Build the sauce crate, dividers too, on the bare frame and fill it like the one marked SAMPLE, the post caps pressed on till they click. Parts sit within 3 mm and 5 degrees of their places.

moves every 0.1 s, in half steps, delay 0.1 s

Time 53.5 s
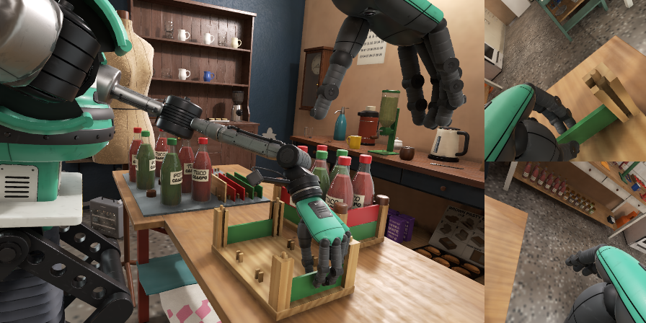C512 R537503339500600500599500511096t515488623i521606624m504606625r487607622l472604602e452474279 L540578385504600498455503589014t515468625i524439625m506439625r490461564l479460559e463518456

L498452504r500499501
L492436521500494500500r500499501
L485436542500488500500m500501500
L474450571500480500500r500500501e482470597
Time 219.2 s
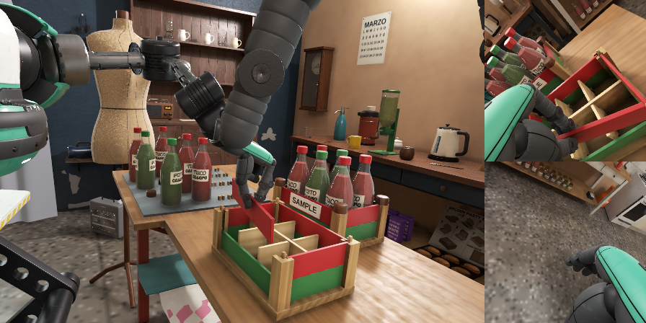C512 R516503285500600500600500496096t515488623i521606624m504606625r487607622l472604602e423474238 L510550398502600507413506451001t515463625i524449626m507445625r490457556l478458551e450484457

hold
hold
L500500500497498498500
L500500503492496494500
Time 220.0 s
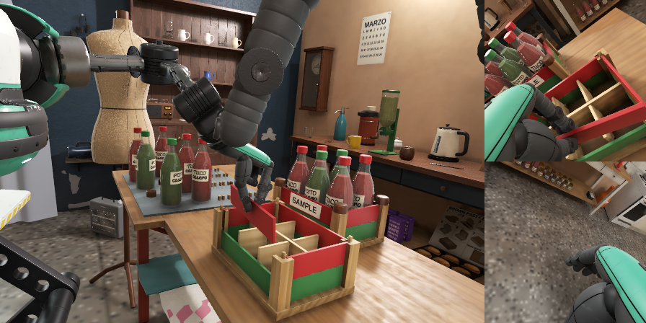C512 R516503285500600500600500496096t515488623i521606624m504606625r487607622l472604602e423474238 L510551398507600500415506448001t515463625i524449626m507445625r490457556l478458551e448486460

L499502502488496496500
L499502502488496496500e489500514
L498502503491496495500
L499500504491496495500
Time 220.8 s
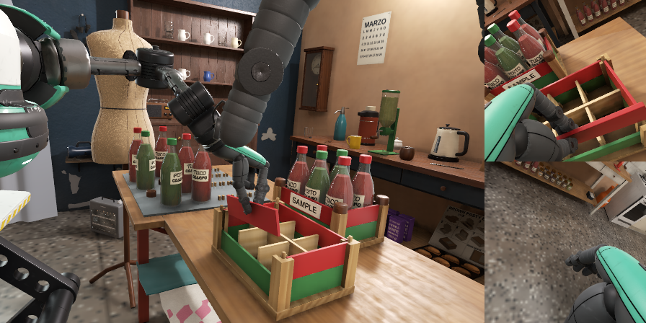C512 R516503285500600500600500496096t515488623i521606624m504606625r487607622l472604602e423474238 L510552398515598485418503442001t515463625i524449626m507445625r490457556l478458551e444488465

L499500502494498498500
hold
hold
hold
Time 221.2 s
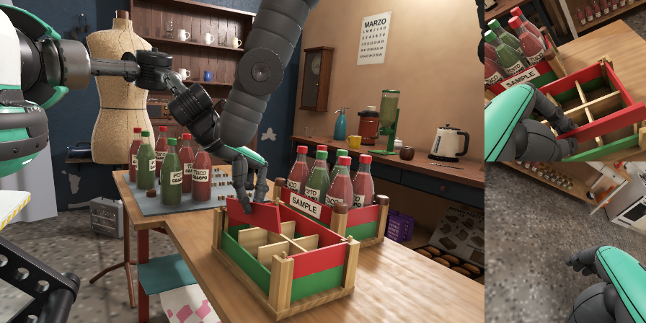C512 R516503285500600500600500496096t515488623i521606624m504606625r487607622l472604602e423474238 L510552399515597483419503442001t515463625i524449626m507445625r490457556l478458551e443489466

L501500498502500504500
L502500497505500507500
L502506497
L500514500
L499516502
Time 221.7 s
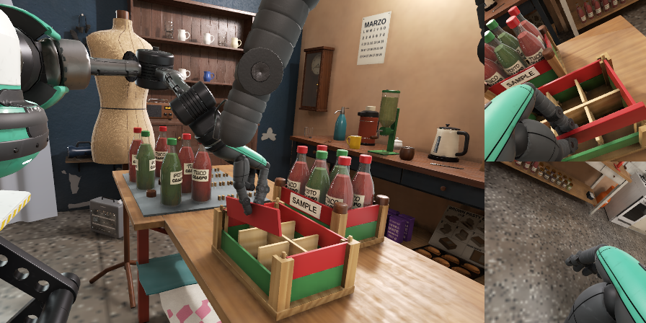C512 R516503285500600500600500496096t515488623i521606624m504606625r487607622l472604602e423474238 L510553398513598485419502442001t515463625i524449626m507445625r490457556l478458551e445489464

L499512502
L500512500
L499512502
L499512502
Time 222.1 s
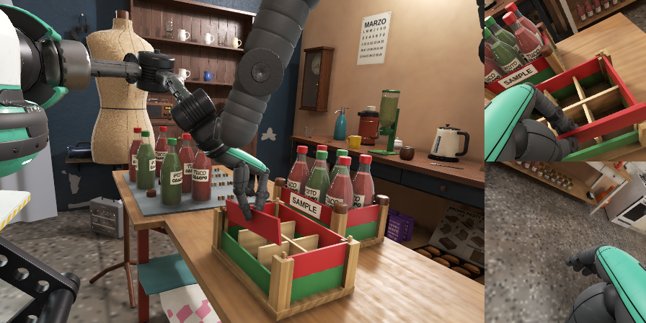C512 R516503285500600500600500496096t515488623i521606624m504606625r487607622l472604602e423474238 L511555398513598485419502442001t516463625i524449626m507445625r490457556l478458551e445491464

L499510502
L499508502
L499506502
L499508502498500499500t504484495i499503499m499506497
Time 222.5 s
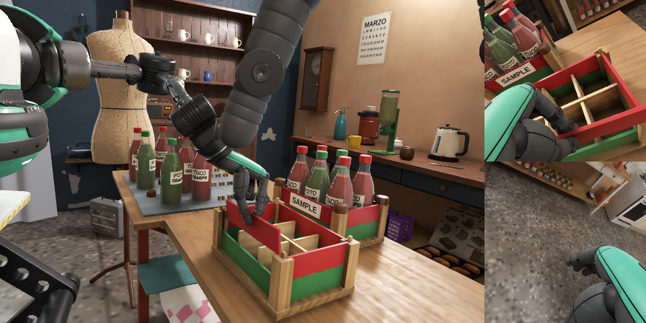C512 R516503285500600500600500496096t515488623i521606624m504606625r487607622l472604602e423474238 L511557398513598485419502442001t516464625i524449626m507445625r490457556l478458551e445492464

L499508504497500498500
L498510506496500499500
L496512505496500499500
L496516505496500499500e495506503
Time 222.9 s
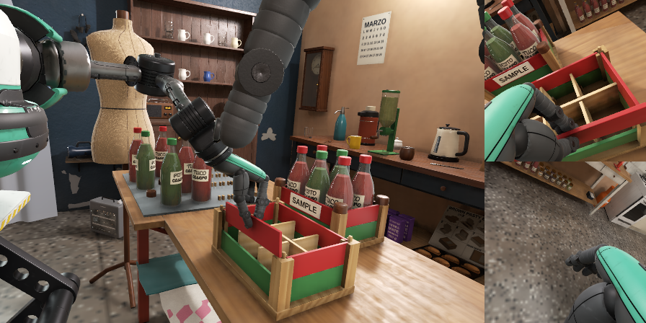C512 R516503285500600500600500496096t515488623i521606624m504606625r487607622l472604602e423474238 L511559398514598483418501442001t517463625i525448626m506445625r490457556l478458551e444493465

L496518505497500498500t502484494e494504508
L497514508e495502506
hold
L499508504499498502500t500485495
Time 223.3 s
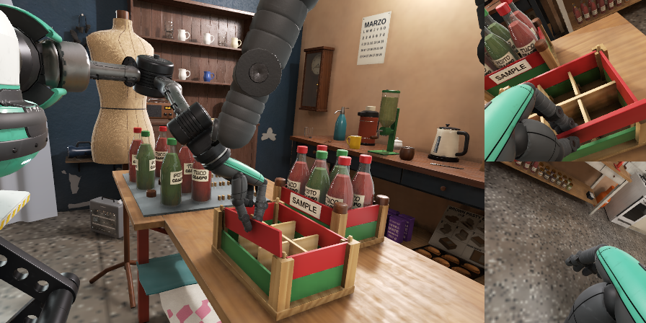C512 R515503285500600500600500496096t515488623i521606624m504606625r487607622l472604602e423474238 L510560398515597481418502443001t518463625i525448626m506445625r490457556l478458551e443493466

hold
L498504506
L498492506t499485495
L499480504
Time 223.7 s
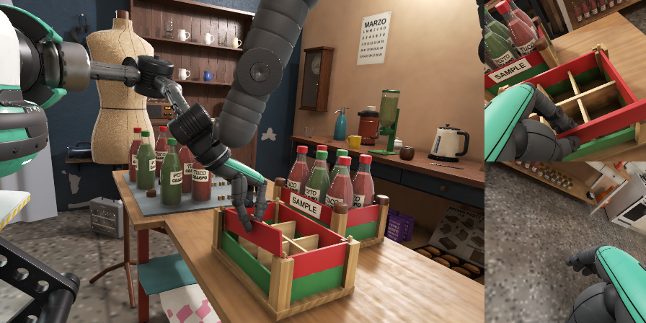C512 R516503285500600500600500496096t515488623i521606624m504606625r487607622l472604602e423474238 L510560398515597480418501442002t518463625i525448626m506445625r490457556l478458551e443493466

L499466504
L498462503
L499464502
L498470499
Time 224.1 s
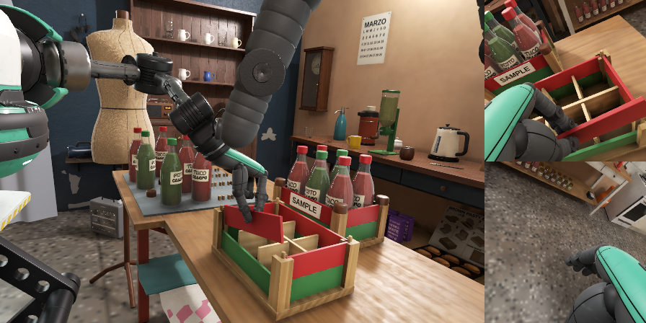C512 R516503285500600500600500496096t515488623i521606624m504606625r487607622l472604602e423474238 L510554399515597480419501442001t517463625i525448626m506445625r490457556l478458551e442490467

L500482500t499485495
hold
hold
hold
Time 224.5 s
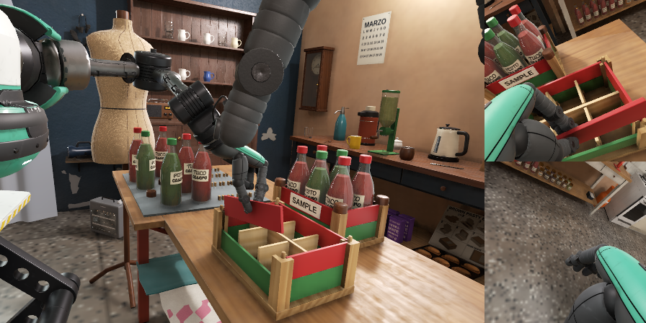C512 R516503285500600500600500496096t515488623i521606624m504606625r487607622l472604602e423474238 L510551399515597480419501442001t516463625i525448626m506445625r490457556l478458551e442490467

L500500500504500501500
L500500497508500503500e511488489
L500500497509498505500
L501498498511498506500t498485495m500505498
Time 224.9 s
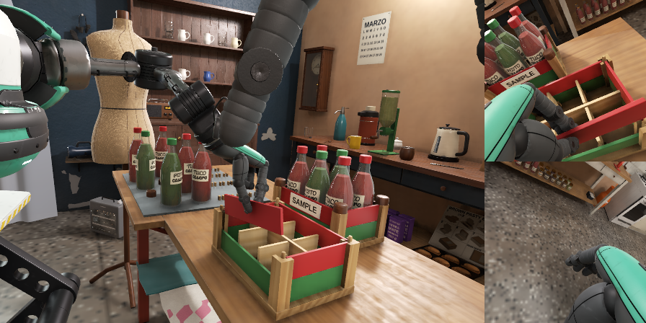C512 R516503285500600500600500496096t515488623i521606624m504606625r487607622l472604602e423474238 L510551398513598485419502441001t516463625i525448626m506445625r490457556l478458551e444488465

L501500498511498506500
L501500498511498506500
L501500498511498506500
L501498498511498506500
